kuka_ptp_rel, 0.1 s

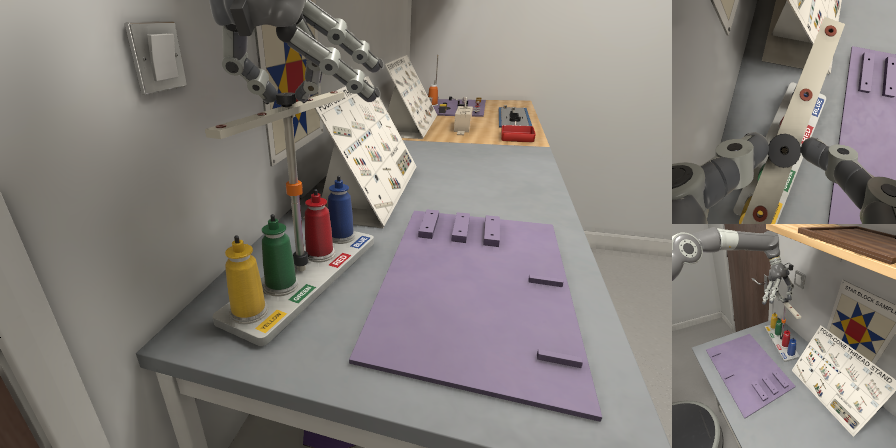R joints -16 52 -20 46 -44 97 147, 797 -39 325, 8 -51 -86, -99 -17 0, 27, tips 0 -25 177, 30 126 156, 0 25 179, -30 126 155. Torso joints 794. Base. Camera 511 503 404, 33 -83 -44, -94 -35 -4

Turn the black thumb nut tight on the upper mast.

PTP_REL {A1 0.23, A2 -3.25, A3 1.74, A4 5.54, A5 0.80, A6 -6.72, A7 -1.51}
GRIP(36.1)
SET_thumb({thumb_x 0.0, thumb_y -3.8, thumb_z -1.0})
SET_middle({middle_x 0.0, middle_y 1.7, middle_z -1.1})
